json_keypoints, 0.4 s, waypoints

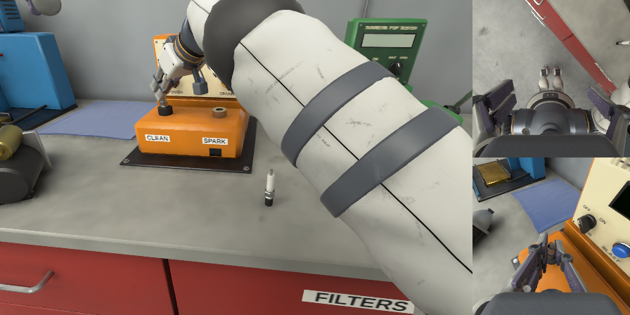R 705 -296 159, 75 14 -64, 18 -98 0, 12. L 281 -5 322, 0 0 -100, 0 -100 0, 120. Camera 109 -56 323, 68 -54 -50, -62 -79 0
{"right": {"points": [614.8, -312.8, 236.9, 702.2, -280.7, 159.5, 707.9, -312.1, 159.5]}, "left": {"points": [280.8, -4.8, 441.6, 281.0, -74.9, 321.7, 281.1, 65.1, 321.6]}}

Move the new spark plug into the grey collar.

{"right": {"points": [614.8, -312.8, 246.8, 703.2, -286.0, 169.5, 706.9, -306.8, 169.4]}}
